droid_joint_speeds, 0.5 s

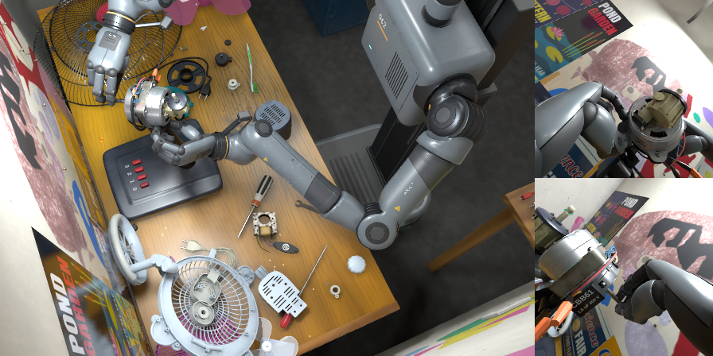R joints 82 50 -53 71 107 -43 -27, 766 -61 400, 36 37 -86, 46 73 50, 2, tips 17 38 123, 24 57 125, 6 55 124, -14 43 56. L joints 40 34 -39 105 128 46 -9, 697 21 369, 67 -68 28, -60 -73 -34, 0, tips 18 -36 106, 25 -55 108, 6 -44 74, -13 -40 66. Torso joints 593. Base. Camera 675 588 1384, -16 -35 -93, -95 32 4

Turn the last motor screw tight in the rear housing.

[0.00, 0.00, 0.00, -0.01, 0.00, -0.01, 0.00, 1.00, 0.000, 0.000, 0.000, 0.000, 0.000, 0.000, 0.000, 0.000, 0.000, 0.000, 0.000, 0.000, 0.00, -0.01, 0.00, 0.00, 0.00, 0.00, 0.00, 1.00, 0.000, 0.001, 0.003, -0.001, 0.000, 0.000, 0.000, 0.000, 0.000, 0.000, 0.000, 0.000, 0.000, 0.000, 0.000, 0.002]
